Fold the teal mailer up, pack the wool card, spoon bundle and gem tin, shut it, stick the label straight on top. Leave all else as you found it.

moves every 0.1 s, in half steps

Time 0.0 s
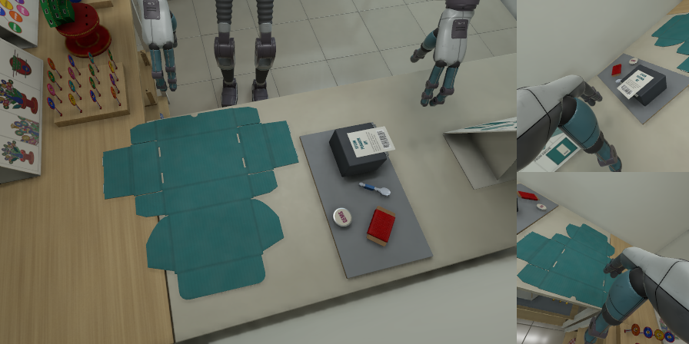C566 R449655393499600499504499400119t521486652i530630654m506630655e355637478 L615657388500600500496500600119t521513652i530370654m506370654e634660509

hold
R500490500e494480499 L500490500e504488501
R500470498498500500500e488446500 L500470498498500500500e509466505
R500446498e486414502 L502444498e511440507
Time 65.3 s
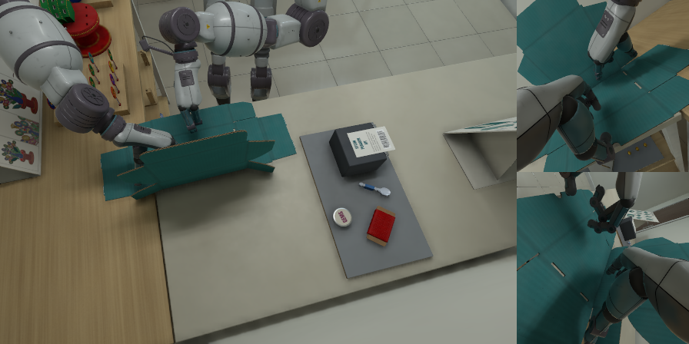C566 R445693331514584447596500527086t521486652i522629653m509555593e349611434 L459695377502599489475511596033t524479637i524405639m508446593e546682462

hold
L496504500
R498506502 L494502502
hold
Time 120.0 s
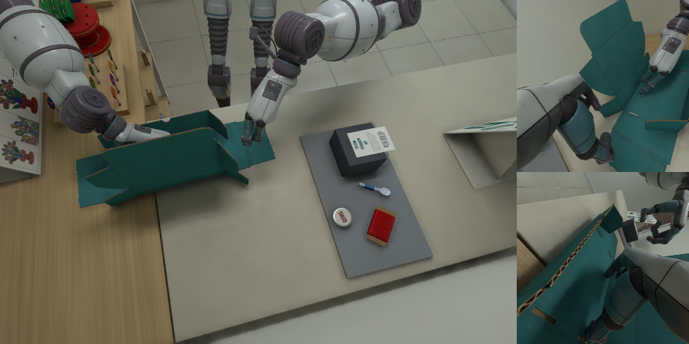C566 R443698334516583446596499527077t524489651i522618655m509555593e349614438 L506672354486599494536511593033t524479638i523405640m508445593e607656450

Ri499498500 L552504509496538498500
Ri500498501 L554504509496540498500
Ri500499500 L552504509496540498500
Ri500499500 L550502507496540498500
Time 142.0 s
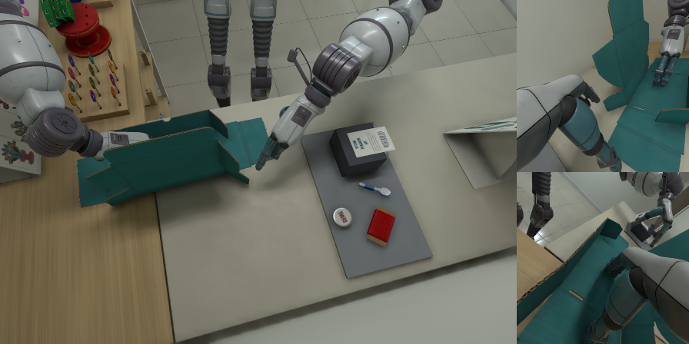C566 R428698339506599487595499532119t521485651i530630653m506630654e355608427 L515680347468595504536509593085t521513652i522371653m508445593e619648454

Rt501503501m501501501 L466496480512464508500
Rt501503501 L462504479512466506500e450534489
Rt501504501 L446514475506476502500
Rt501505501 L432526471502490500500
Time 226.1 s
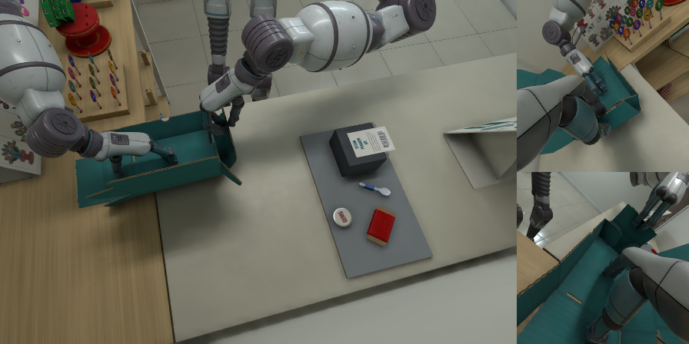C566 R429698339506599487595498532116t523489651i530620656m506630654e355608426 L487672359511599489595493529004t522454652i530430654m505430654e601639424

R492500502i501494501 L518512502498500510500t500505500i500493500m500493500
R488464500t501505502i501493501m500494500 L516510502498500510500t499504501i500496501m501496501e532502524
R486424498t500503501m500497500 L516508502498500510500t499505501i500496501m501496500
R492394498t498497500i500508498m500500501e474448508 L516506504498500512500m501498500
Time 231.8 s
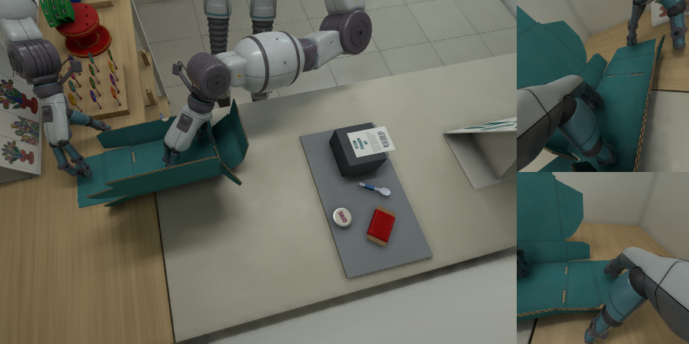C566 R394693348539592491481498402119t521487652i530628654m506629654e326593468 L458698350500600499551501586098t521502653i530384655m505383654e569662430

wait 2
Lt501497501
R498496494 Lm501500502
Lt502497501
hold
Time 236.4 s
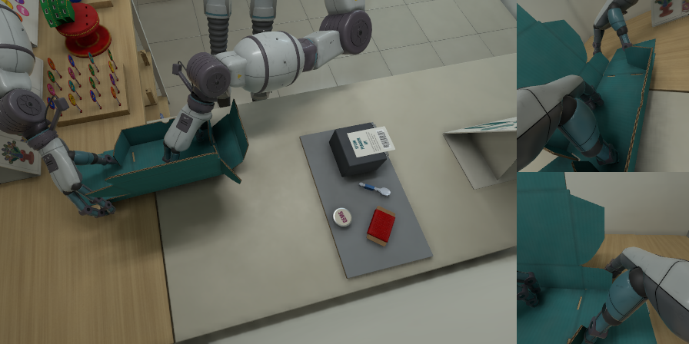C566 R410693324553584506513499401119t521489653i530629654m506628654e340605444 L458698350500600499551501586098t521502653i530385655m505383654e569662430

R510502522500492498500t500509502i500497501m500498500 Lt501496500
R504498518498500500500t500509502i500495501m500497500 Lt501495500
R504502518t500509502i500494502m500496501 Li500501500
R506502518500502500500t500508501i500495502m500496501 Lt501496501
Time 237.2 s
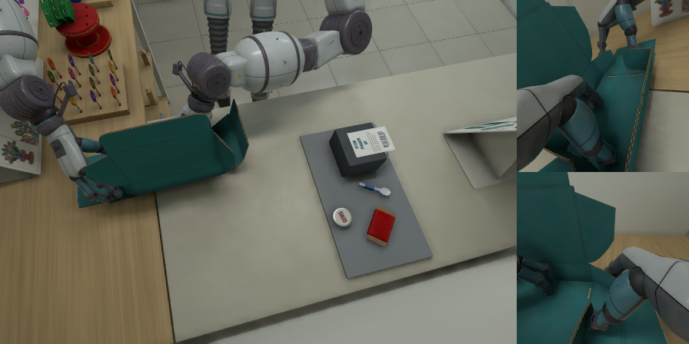C566 R412692332553585503511497401093t522507655i529618657m506621655e336602450 L458698350500600499551501586098t521502653i530384655m505383654e569662430

R506500518500502500500t500504500i500497501m500497500
R520504518498498506500t500505500i500497500
R542510521496490510500t500505500i500495501m500497500
R560516523496486516500t500506500i501496500m500497500e506484476
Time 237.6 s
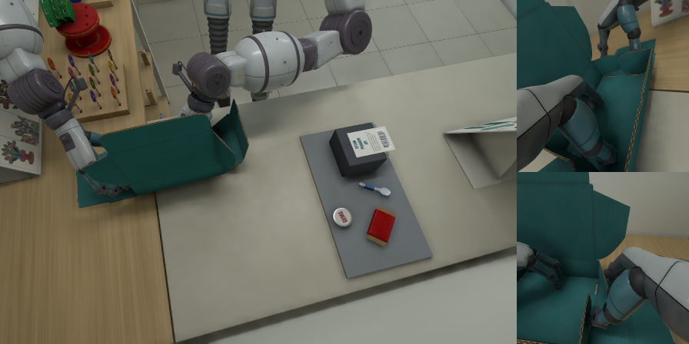C566 R416692336549587503515495401083t521512655i528613658m506618655e335599450 L458698350500600499551501586098t521502653i530384655m505383654e569662430

R570518525496486518500t501505499i501498499m500497499
R572516523496490518500t501505499i501497499m500497499e512510484
R568512519496496518500t501506499i501499498m500496500e512538500
R542506511496500512500t501508499i501496497m500493500
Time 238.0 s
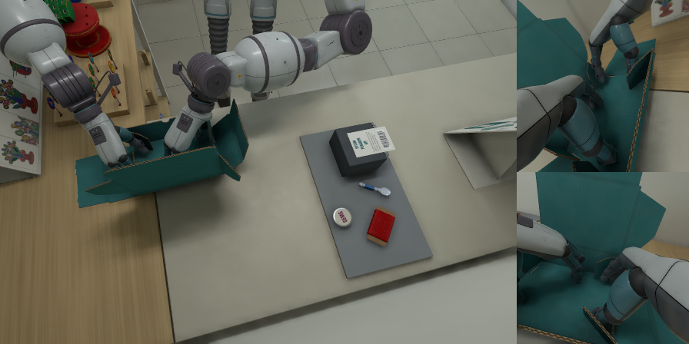C566 R429695341537593502520494402069t521520654i529606657m506614655e337601448 L458698350500600499551501586098t521502653i530384655m505383654e569662430

R498504498500500500500t501509498i501492497m500490499
R458498483504500490500i500492498m500491499
R436492477506500486500t500498500i500498499m500497500
R432490477506498486500t499486501i500507500m500503501
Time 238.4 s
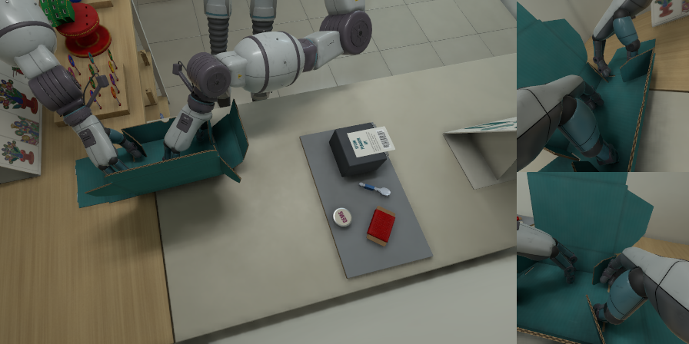C566 R421694338543590504520495402056t522526653i529599655m506605654e336599448 L458698350500600499551501586098t521502653i530384655m505383654e569662430

R430486477t499479501i500512500m500506501
R436486479502500496500t500482500i500511500m500505500
R458488485
hold
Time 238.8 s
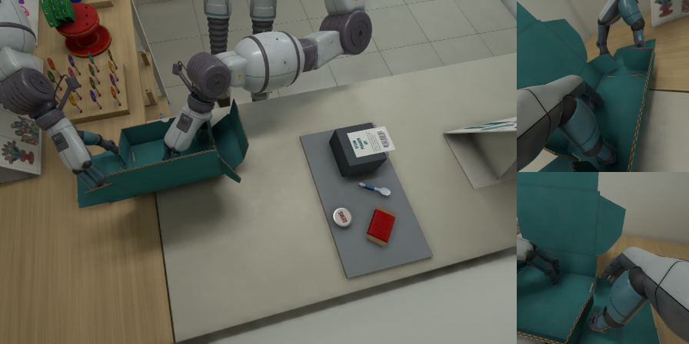C566 R411690335545589505520496402084t521506654i529611655m506611654e335598450 L458698350500600499551501586098t521502653i530384655m505383654e569662430

R498502498500500500500
R500504498
hold
hold
hold
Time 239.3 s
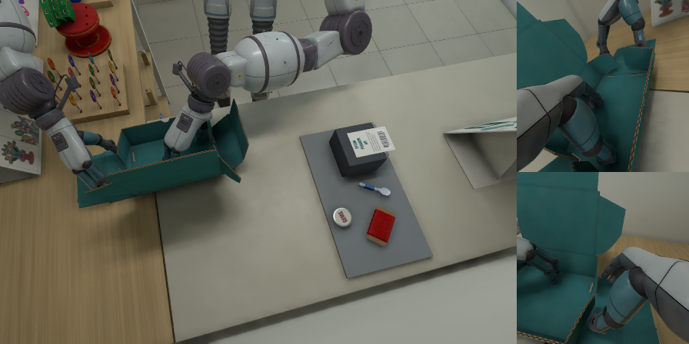C566 R411691335545589505520495402085t522505653i529611655m506611654e334598451 L458698350500600499551501586098t521502653i530384655m505383654e569662430

R486460502500502500500t500496500i500504500m500504500
R476420508498504500500t500493500i500507500m500508500e474452532
R484414518492510500500t500490500i500510500m500510500e467444542
R504444530492514498500t500489500i500510500m500511500e473456542
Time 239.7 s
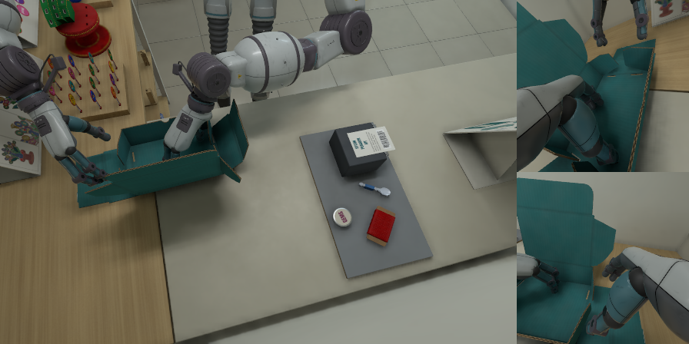C566 R408677338545589500515492402103t522497654i530620655m506620654e330591456 L458698350500600499551501586098t521502653i530384655m505383654e569662430

R518464536490516496500t500489499i500509499m500511500e477478546
R522466534490516496500t500492498i500507499m500509500e481500552
R529486538490514498500i500505499e485524554
R533500538490514498500e491536546
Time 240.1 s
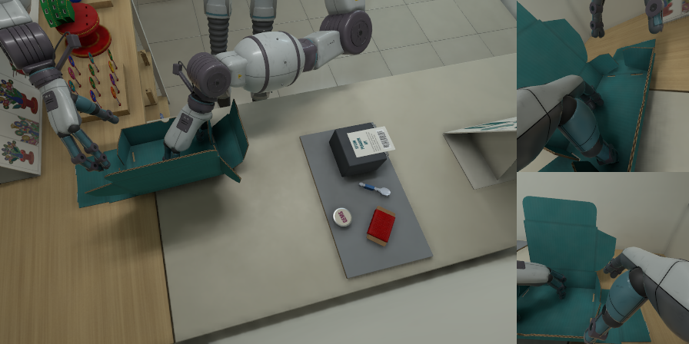C566 R413672345546588488504484401119t522487652i530630653m506630655e326590466 L458698350500600499551501586098t521502653i530384655m505383654e569662430

R535504538490514498500
R530508532488512496500
R518526518484508496500
R506548506480504496500
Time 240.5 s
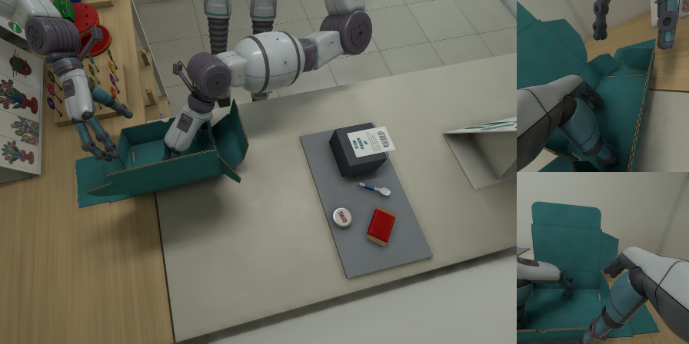C566 R418674351547585476497475403119t522487652i530628654m506630654e325599474 L458698350500600499551501586098t521502653i530384655m505383654e569662430

R502552494482500498500
R502540480486498498500
R506528470498498500500
R506526474514500502500
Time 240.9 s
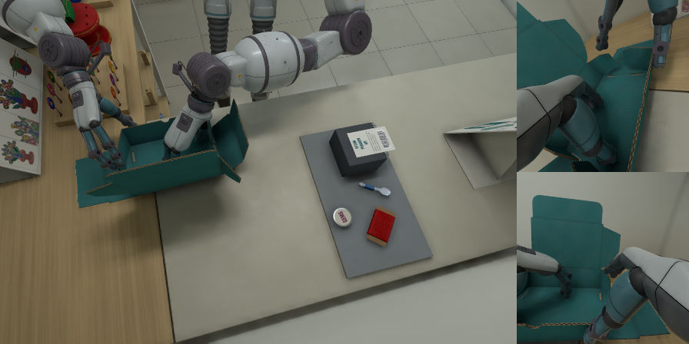C566 R419681347548583472497469405119t521486652i530628654m506630654e328609475 L458698350500600499551501586098t521502653i530384655m505383654e569662430

R504516482518500502500e505478460
hold
hold
R498504500502500500500
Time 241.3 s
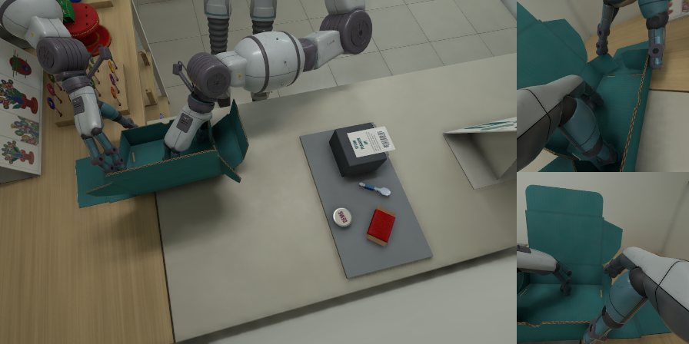C566 R419683346547585477498476403119t521486652i530628654m506630654e329606470 L458698350500600499551501586098t521502653i530384655m505383654e569662430

hold
R500502496
hold
hold
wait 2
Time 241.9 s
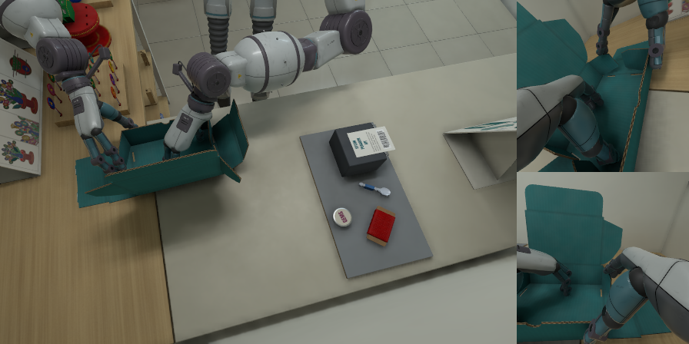C566 R419683346547585478498476403119t521486652i530628654m506630654e329606470 L458698350500600499551501586098t521502653i530384655m505383654e569662430

hold
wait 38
R502510496512500502500
R504516496522502502500t500502501i500499500m500498500
R502512496518502502500
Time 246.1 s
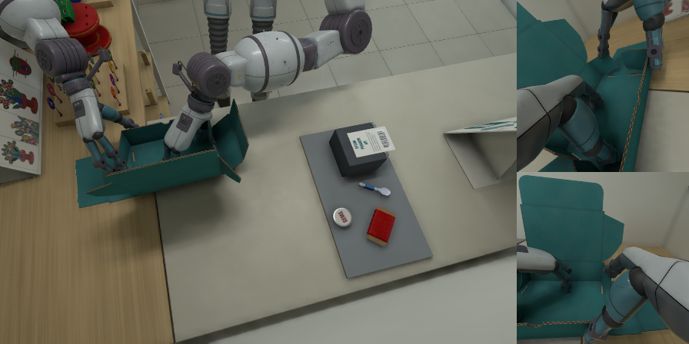C566 R420685346546587485497485401119t521487652i530625655m506629654e329603466 L458698350500600499551501586098t521502653i530384655m505383654e569662430

R500510500512502502500t500504501i500499500
R498506500506504500500t500504501i500501499m500496500
R500506498504504500500t500508502m500498500
R500508498504504502500t500509502i500502499m500498500
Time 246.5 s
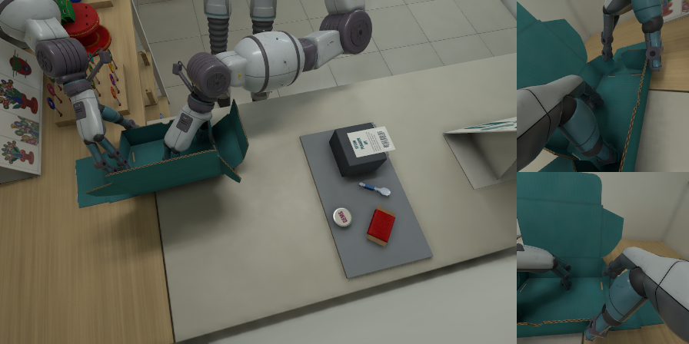C566 R419686347546588487495488401112t522491653i529620656m506626654e330602465 L458698350500600499551501586098t521502653i530384655m505383654e569662430

R500506498506504502500
R500506498
R500506498504502500500t500503500i500503499m500498500
R500510498506502500500t500504500
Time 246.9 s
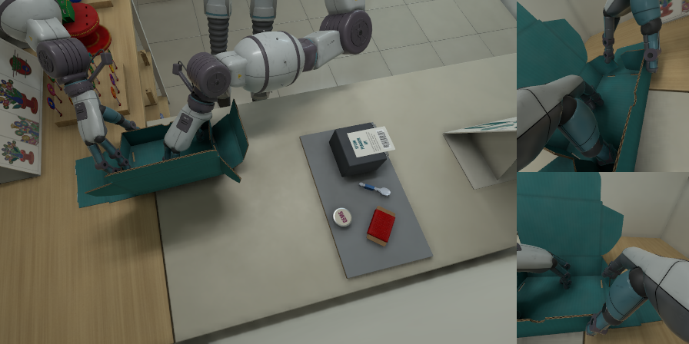C566 R419686347545589489493492401103t522498654i529617657m506625654e330602464 L458698350500600499551501586098t521502653i530384655m505383654e569662430

R500512496508500500500t500505501i500502500m500498501
R502514496508498500500t500506501i500502499m500497500
R502512496508498500500t500506501i500501499
R502510494506502500500t500506500i500500499m500496500
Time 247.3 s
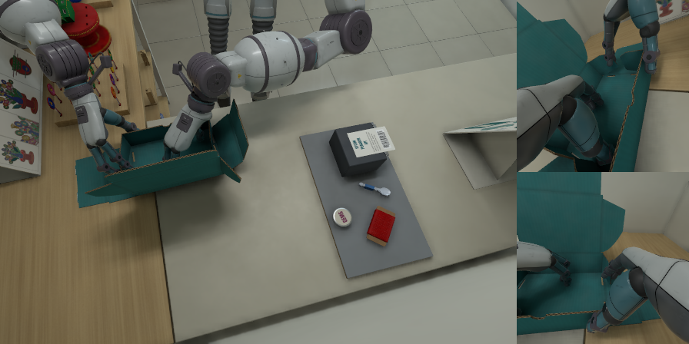C566 R420688347544589494493497400098t522502655i530614657m505625654e331602462 L458698350500600499551501586098t521502653i530384655m505383654e569662430

R500508490506506500500t500506500m501494501
R502506488506508500500t500508500i500502499m501493501
R502506486504508502500t500511501i500502500m501492501
R502504488502506502500t501512501i499502500
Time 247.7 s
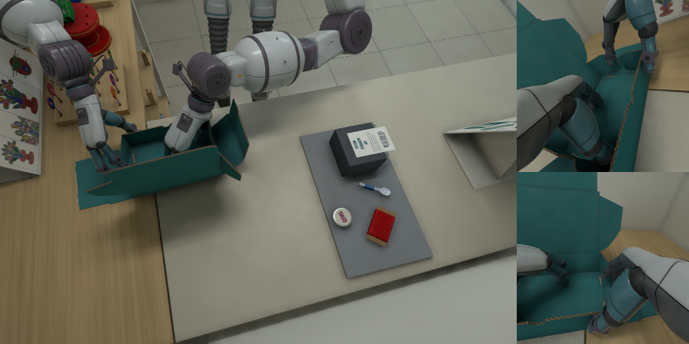C566 R420688346543590494488499401097t520501654i530611657m505624654e331603460 L458698350500600499550501586097t521501653i530384655m505383654e569662430

R502504492502504500500t503514501i499501500m501491501
Rt504515501i499500499
Rt504516501
Ri499503499
hold
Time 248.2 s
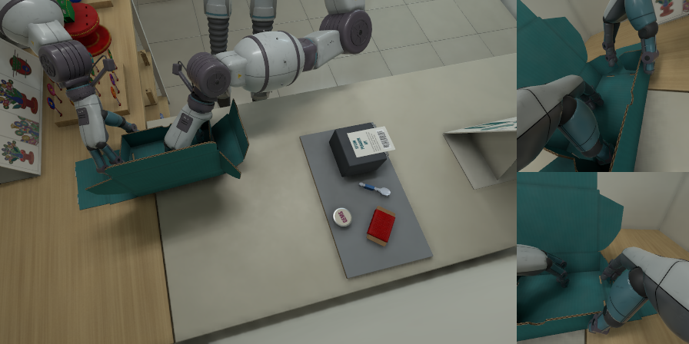C566 R420688346543590494488500401093t519502654i530608657m505623655e331603460 L458698350500600499550501586097t521501653i530384655m505383654e569662430

R500508488504500498500
R500512484508500498500
R502514482512500498500t505515501i499503499m501490500
R502516486512500498500 Lm501501500
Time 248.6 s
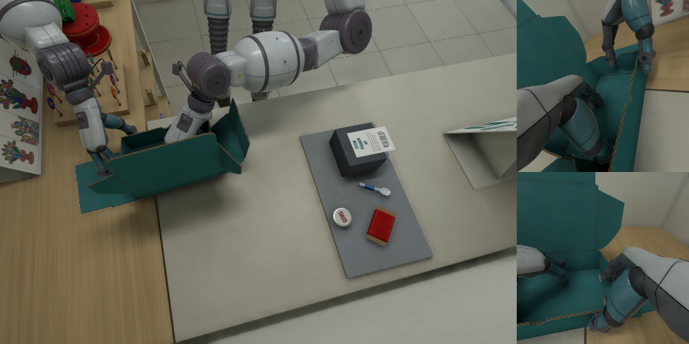C566 R420689345543590499489504401090t520504654i530606657m505624655e332602457 L458698350500600499550501586096t521500653i530384655m504383654e569661430

R502514488m501488500
hold
Rt503515500i499506499m502486500 Lt501500500
R502510492
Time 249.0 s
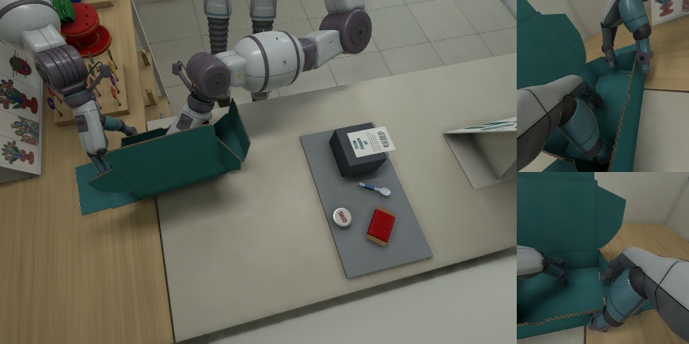C566 R420690345544590501490506401088t522505654i530603657m505624654e333602456 L458698350500600499550501586095t520499653i530384655m505383654e569661430

L502520500t501499500i500503500m501503501
L502496500t501493501i500506500m501505501
L500464500t501487501i500510500m501508500
R502506494502502500500t500513499i499502499m501488500 L500430496t501483501i500511501m501508500e506482478
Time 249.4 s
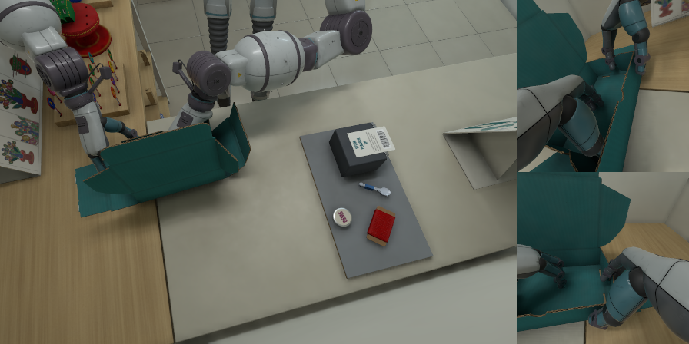C566 R420691344544590502490507401079t523513654i530604656m504622654e333602456 L458696350500600499551501586084t521493654i530390655m505387654e569662430

Rt499504499i499503499m501490500 L500406494498498500500t501485500i500510500m500507500e500472466
Ri500500499m500492500 L502400496500494500500t501488499i500509500m500507500e494472466
Ri500500499m500491500 L506398496500494500500t500490498i500509499m500509500e492472468
Rt500501500 L530416504496504502500t499507499i500500499m500501500e528476484
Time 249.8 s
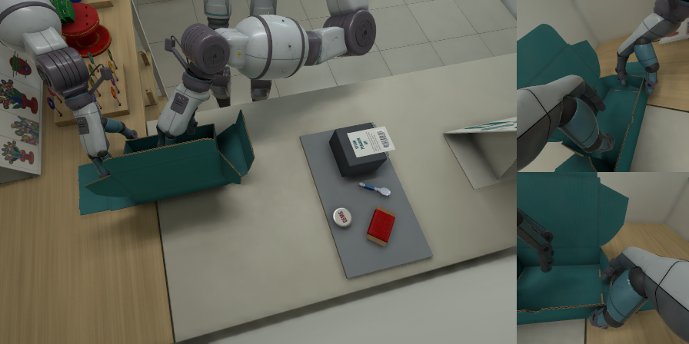C566 R420690343544590502489507401076t522513654i530605655m505615654e333602456 L459675349499600498548502588056t522476654i530403655m506396654e569656423

Rt500500499i500501500m500494500 L550446513494514504500t499507500i500501500m500502500
Rt500499500i500502500 L544478511496514504500t499503500i500503500m500504500
Ri500502500m500496500 Lt500494500m500509500
Ri500502500 L500504502t500490500i500505500m500511500
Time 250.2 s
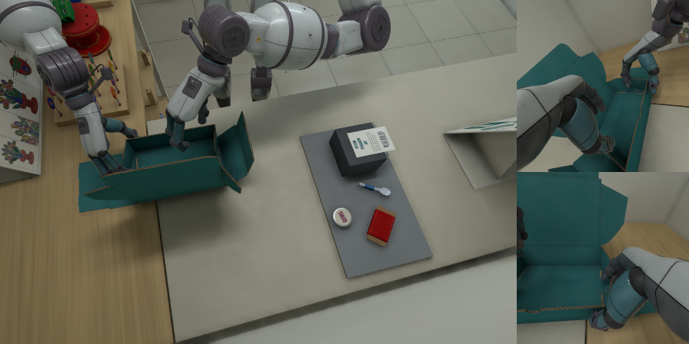C566 R420690344543590502489507401079t522510653i530607655m505612654e333602456 L466667351497600494554507584055t521480653i530406655m506402654e578653424

R496506500t500501500 Lt500496500i500505500m500510500
Lt500497500i500505500m500505500
Li500502500m500501500
Lt501491498i500505499m500502499
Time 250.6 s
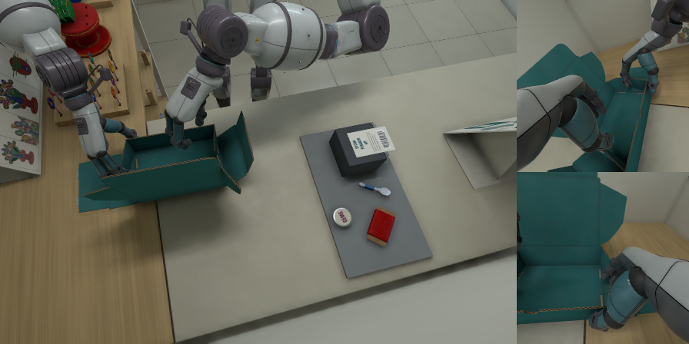C566 R420691343544590502489507401080t522509653i530608655m505611654e333602456 L465667351497600495554506584043t521474653i530411655m506410654e578654424

R502500502t500501500 L518494506498506502500t500499500i500501500m500502500
R502500502i500501500 L554482517492520504500t500497500i500503500
R502500504 L586474527488530508500t500494499i500505499m500503500
R504500504 L600476531488534510500t500501500i500499500m500500501
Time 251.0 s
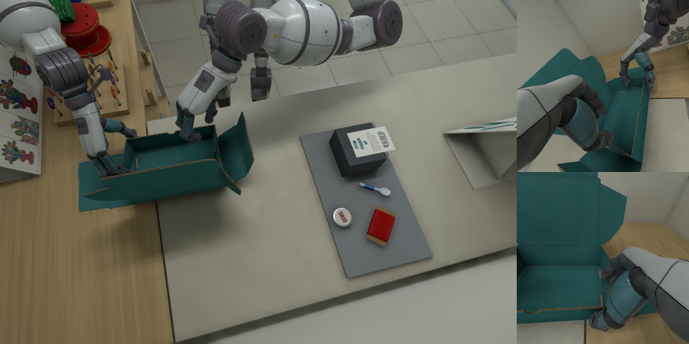C566 R420690344544590502489507401080t522509653i530608655m505611654e333602456 L474664353494599490563512576035t522469653i529415654m506413654e590651428

L600484535488536510500m500499500
L598498535488536508500
L594514535488536508500
L592526535490536508500
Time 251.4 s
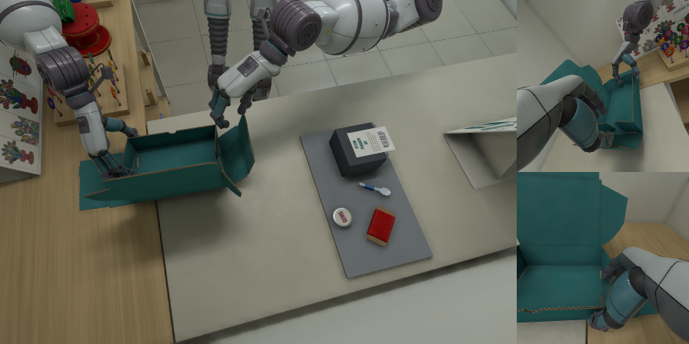C566 R420690344544590502489507401080t522509653i530609655m505611654e333602456 L493662361486597483579522557039t521472653i530412654m506412654e616643442

L592532537490536510500
L594534537490534510500
L578530531492528508500
L542518515496516504500
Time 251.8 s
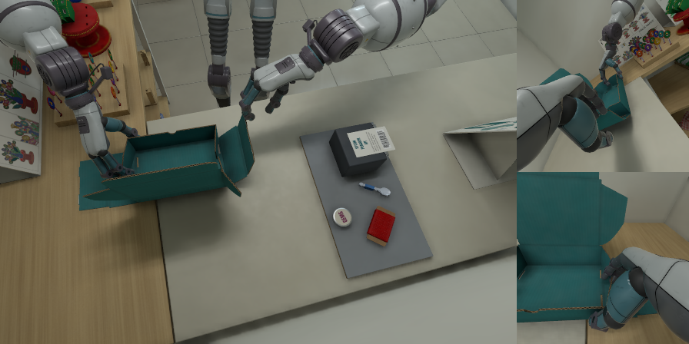C566 R420690344544590502489507401080t522509653i530609655m505611654e333602456 L510668368476595479589530535039t521472653i530412654m506412654e635631456

hold
L498504500
hold
hold
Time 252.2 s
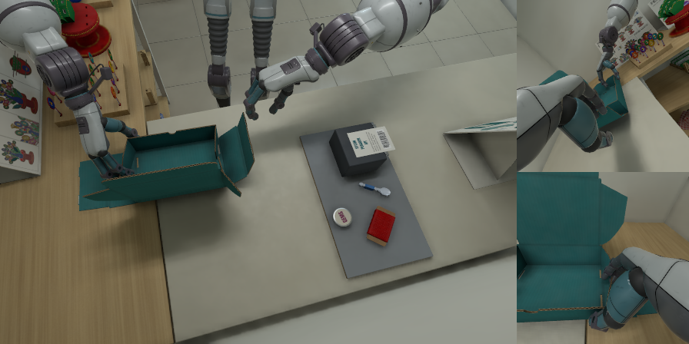C566 R420691344544590502489507401080t522509653i530609655m505611654e333602456 L511669369475595480590531532039t521472653i530412654m506412654e636630457

hold
R502498504 L502500502
hold
hold
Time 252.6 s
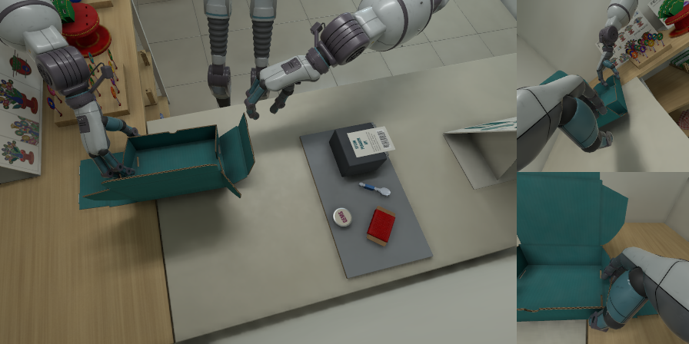C566 R421690344544590502489507401080t522509653i530609655m505611654e333602456 L511669369475595480589531533039t521472653i530412654m506412654e636630457

hold
hold
R490468502
R478438502500498498500m500499500
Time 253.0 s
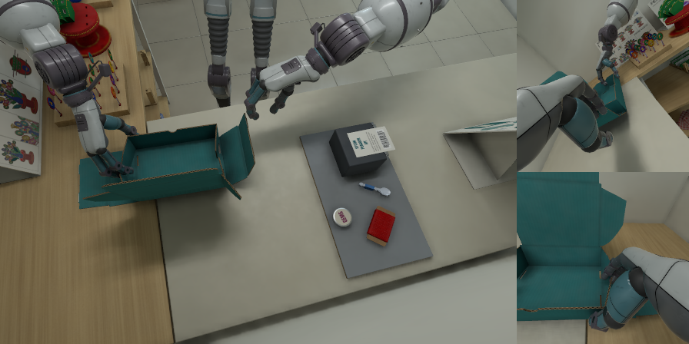C566 R419686344544590502489507401080t522509653i530609655m505610654e332601456 L511669369475595480589531533039t521472653i530412654m506412654e636630457

R464428498500496494500t500501500
R458448497502494488500t500499500m500501500
R456468491502490482500t500496500i500502500m500503500
R460482487500488476500t500492500i500506500m500506500e494498516
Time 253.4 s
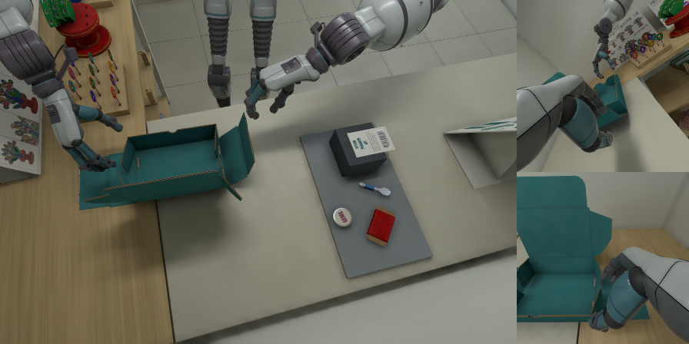C566 R412676344551586505495509400083t522508653i530610655m505611654e329594461 L511669369475595480589531533039t521472653i530412654m506412654e636630457

R468494476500486472500t500490500i500510500m500509500e504526506
R476504468500486470500t499489500i500511500m500511500e516550494
R491512460500484468500t500489500m501511500e528566478
R499516456500484466500t500489499i500510499m501511500
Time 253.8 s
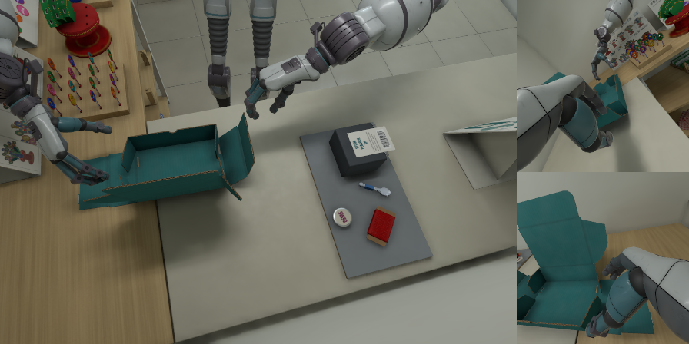C566 R408676337567573513508510401110t521493653i530622655m506625654e331602460 L511669369475595480589531533039t521472653i530412654m506412654e636630457

R507522456500484466500t500491499i500508499
R509522456498484468500i500506499m500504500 L502502500
R506516468498488476500
R504508486
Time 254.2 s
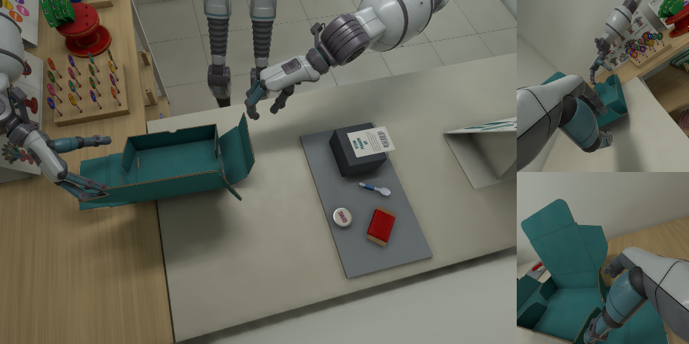C566 R410680330578559520520507402119t521487652i530630654m506630654e341617452 L511669369475595480589530533039t521472653i530412654m506412654e637630457

hold
R500500502500500500500
hold
hold
